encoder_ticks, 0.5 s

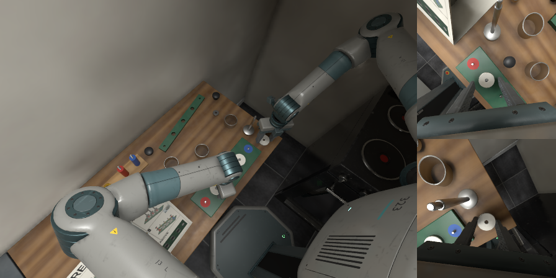R joints 78 53 -124 124 -124 60 -62, 403 -287 17, 0 0 -100, -57 -82 0, 52. L joints 80 17 -117 122 -116 71 -3, 398 33 64, 1 0 -100, 91 -42 1, 68. Torso joints 901. Base. Camera 333 211 876, 26 -33 -91, -70 -72 6
2931,2652,641,3464,632,2736,1340,52,2962,2238,713,3435,732,2852,2013,68,901,0,0,2048

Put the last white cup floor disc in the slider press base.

2939,2655,643,3471,640,2742,1339,42,3136,2315,793,3509,938,2875,1811,68,900,0,0,2048
